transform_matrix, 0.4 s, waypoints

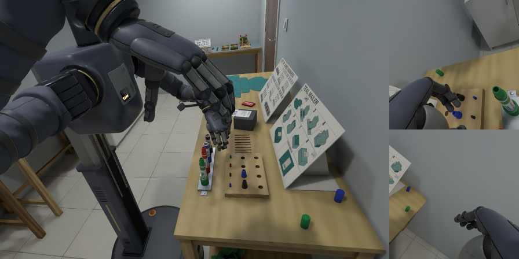R 410 -380 519, 0 0 -100, 100 0 0, 96, tips 15 -12 123, 21 106 124, 4 106 125, -13 107 122, -28 104 102. L 421 14 169, 4 -1 -100, -55 83 -4, 29, tips 15 -25 124, 24 -69 125, 6 -69 126, -10 -41 62, -22 -40 56. Base. Camera 475 -653 657, -17 84 -52, 98 12 -13
right matrix: 0.000 1.000 0.000 0.410 1.000 0.000 -0.001 -0.380 -0.001 0.000 -1.000 0.519; gripper: 0.096; thumb: 0.015 -0.012 0.123; index: 0.021 0.106 0.124; middle: 0.004 0.106 0.125; ring: -0.013 0.107 0.122; little: -0.028 0.104 0.102
left matrix: -0.834 -0.550 0.045 0.421 -0.551 0.834 -0.014 0.014 -0.030 -0.036 -0.999 0.169; gripper: 0.029; thumb: 0.015 -0.025 0.124; index: 0.024 -0.069 0.125; middle: 0.006 -0.069 0.126; ring: -0.010 -0.041 0.062; little: -0.022 -0.040 0.056
base: 0.000 0.000 0.000

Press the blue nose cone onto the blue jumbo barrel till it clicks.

right matrix: 0.000 1.000 0.000 0.410 1.000 0.000 0.000 -0.380 0.000 0.000 -1.000 0.519
left matrix: -0.731 -0.682 0.004 0.516 -0.682 0.731 0.001 -0.010 -0.004 -0.002 -1.000 0.088; gripper: 0.030; ring: -0.010 -0.040 0.066; little: -0.022 -0.039 0.060
